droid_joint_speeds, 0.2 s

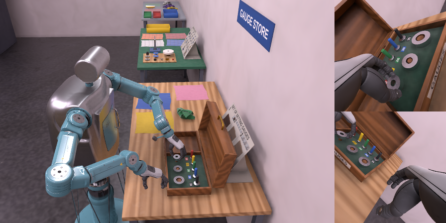R joints 62 84 -71 130 55 -52 43, 411 -316 169, 0 1 -100, 97 24 0, 61, tips 15 9 125, 24 85 126, 7 85 126. L joints 65 21 -85 96 30 -67 62, 497 11 67, 1 0 -100, -94 34 -1, 32, tips 16 -22 124, 24 -69 125, 7 -68 125. Torso joints 379. Base. Camera 552 -1202 1143, -8 84 -53, 100 10 0

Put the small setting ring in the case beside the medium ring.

[0.00, 0.00, 0.00, 0.00, 0.00, 0.00, 0.00, 0.37, 0.000, 0.000, 0.000, 0.000, 0.000, 0.000, 0.000, 0.000, 0.000, 0.00, 0.01, 0.01, -0.03, 0.06, 0.02, -0.04, 0.82, 0.000, 0.000, 0.000, 0.000, 0.000, 0.000, 0.000, 0.000, 0.000, 0.000, 0.000, 0.000, 0.00]
